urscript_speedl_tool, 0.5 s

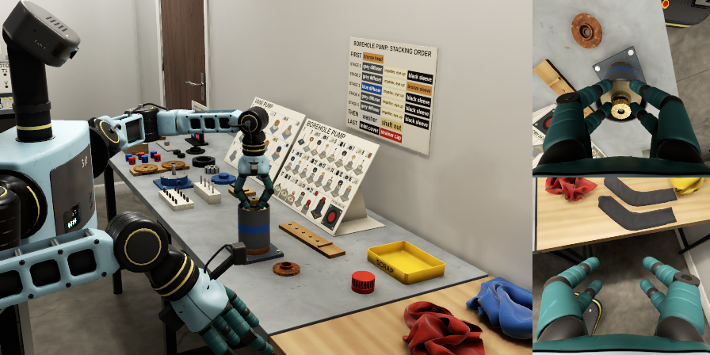R -24 468 723, 62 77 18, 27 0 -96, 56, tips 19 -36 131, 19 36 131, -19 36 131, -19 -36 131. L -31 549 1517, 0 100 0, -100 0 -2, 21, tips 19 18 131, 19 -19 131, -19 -19 131, -19 19 131. Base. Camera 708, 0 30 95, 100 0 0

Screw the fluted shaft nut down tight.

speedl(in_tool([0.000, 0.001, 0.000, 0.00, 0.00, 0.00]), a=5) # right
rq_move(125) # right
set_thumb([0.000, 0.000, 0.000]) # right
set_index([0.000, 0.000, 0.000]) # right
set_middle([0.000, 0.000, 0.000]) # right
set_ring([0.000, 0.000, 0.000]) # right
speedl(in_tool([-0.005, 0.001, 0.000, -0.01, 0.00, 0.14]), a=5) # left
rq_move(207) # left
set_thumb([0.000, 0.000, 0.000]) # left
set_index([0.000, 0.000, 0.000]) # left
set_middle([0.000, 0.002, -0.002]) # left
set_ring([0.000, 0.000, 0.000]) # left
set_base([0.000, 0.000, 0.000])
